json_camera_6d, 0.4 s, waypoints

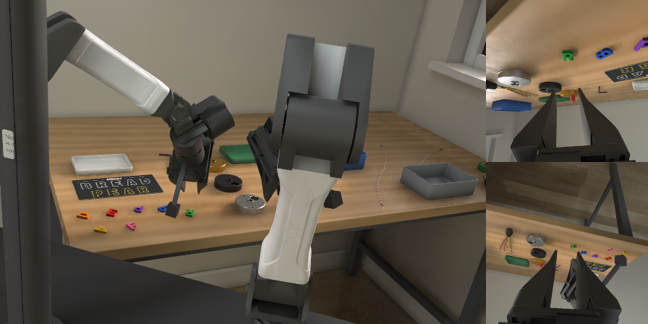R 57 58 943, -32 55 77, -86 17 -48, 26. L -112 58 1143, 1 37 93, -99 -12 5, 30. Camera 601, 13 -91 -40
{"right": {"position": [0.057, 0.058, 0.943], "rotation": [0.398, 0.817, -0.418, -0.860, 0.173, -0.480], "gripper": 0.026}, "left": {"position": [-0.112, 0.058, 1.143], "rotation": [-0.128, 0.922, -0.366, -0.992, -0.116, 0.054], "gripper": 0.030}}

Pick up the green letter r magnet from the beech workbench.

{"right": {"position": [0.048, 0.058, 0.947], "rotation": [0.408, 0.819, -0.403, -0.851, 0.180, -0.494], "gripper": 0.026}, "left": {"position": [-0.112, 0.060, 1.144], "rotation": [-0.128, 0.922, -0.366, -0.992, -0.116, 0.054], "gripper": 0.030}}
